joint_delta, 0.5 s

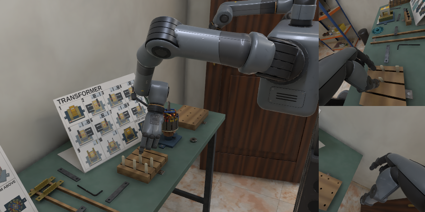R joints 116 117 -119 114 -96 50 -151, 499 -389 317, 0 0 -100, 99 -15 0, 50, tips 16 1 124, 28 91 126, 6 44 75, -13 40 66. L joints 97 43 -125 89 -86 78 6, 492 220 103, 24 8 -97, 51 -86 6, 12, tips 17 -26 124, 25 -67 125, 6 -43 74, -13 -40 67. Torso joints 727. Base. Camera 16 1016 704, 41 -81 -42, -89 -46 0

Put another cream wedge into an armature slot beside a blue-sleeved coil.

R500501500501500500500499t500500500i500500500m500500500r500500500 L460466497443490485491488t500490500i498513500m500500499r500500499 B500500500
